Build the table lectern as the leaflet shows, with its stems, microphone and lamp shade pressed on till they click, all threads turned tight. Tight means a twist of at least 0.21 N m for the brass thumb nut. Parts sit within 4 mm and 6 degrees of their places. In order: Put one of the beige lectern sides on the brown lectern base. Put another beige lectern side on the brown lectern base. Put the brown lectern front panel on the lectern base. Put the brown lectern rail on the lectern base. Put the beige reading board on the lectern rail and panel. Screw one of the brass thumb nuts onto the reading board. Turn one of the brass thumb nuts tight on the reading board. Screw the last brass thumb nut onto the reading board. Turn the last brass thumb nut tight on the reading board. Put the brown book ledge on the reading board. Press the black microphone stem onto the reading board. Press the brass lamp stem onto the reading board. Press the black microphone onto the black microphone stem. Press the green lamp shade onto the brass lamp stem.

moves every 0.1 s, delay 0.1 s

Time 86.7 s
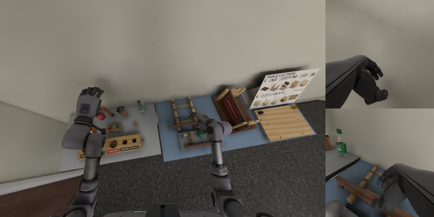C567 R552688302463593494477497597034t515523624i523572625m505572625r487573622l466574610e569653202 L421621316483562576470571436036t515478624i523428625m505428625r487428622l466427609e416648194 E500567

Rt500497500i500501500m500501500
hold
hold
R499510500
R497521501
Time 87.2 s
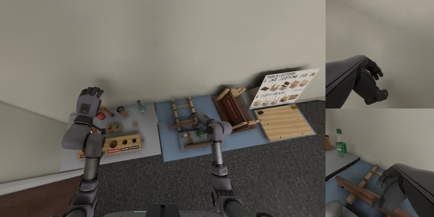C567 R552688302463593494477497597036t515522624i523572625m505572625r487573622l466573610e569653202 L421621316483562576470571436036t515478624i523428625m505428625r487428622l466427609e416648194 E500567

R496524500500501501500
R497522500
R498518500
R498514500
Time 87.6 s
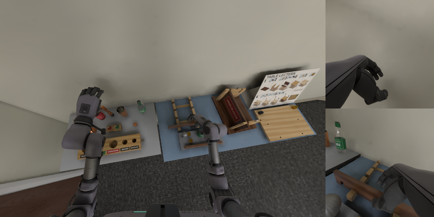C567 R551699303462592494477497597036t515522624i523572625m505572625r487573622l466573610e566653202 L421621316483562576470571436036t515478624i523428625m505428625r487428622l466427609e416648194 E500567

R498511500
R499509500
R500505500
hold
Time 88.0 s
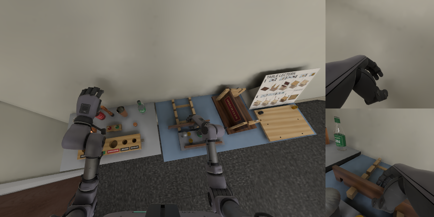C567 R550703302462593494477497597036t515522624i523572625m505572625r487573622l466573610e565653202 L421621316483562576470571436036t515478624i523428625m505428625r487428622l466427609e416648194 E500567

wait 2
Rt500501500i500499500m500498500r500498500l500499500
Rt500504500i500495500m500495500r500495500l501496500
Rm500495500r500495500
Rt500504500i500495500m500495500r500495500l501495500
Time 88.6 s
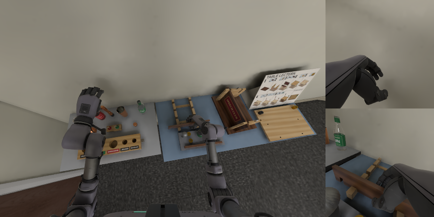C567 R550703303463593494477497597031t515524624i522569625m505569625r487570622l467571610e565653202 L421621316483562576470571436036t515478624i523428625m505428625r487428622l466427609e416648194 E500567

Rt500503500i500495500m500495500r500495500l501495500
Rt500503500i500495500m500495500r500495500l501495500
Rt500503500i500495500m500495500r500495500l501494500
Rt500504500i500495500m500495500r500495500l501494500
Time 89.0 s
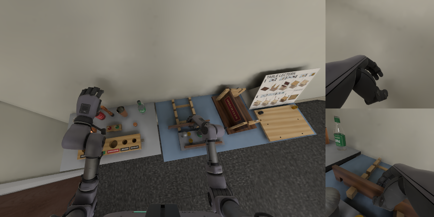C567 R550703303463593494477497597021t515527624i522563625m505563625r488564622l468565610e565653202 L421621316483562576470571436036t515478624i523428625m505428625r487428622l466427609e416648194 E500567

Rt500504500i500495500m500495500r500495500l501494500
Rt500504500i500495500m500495500r500495500l501494500
Rt500504500i500495500m500495500r500495500l501494500
Rt500504500i499495500m500495500r500494500l501494500
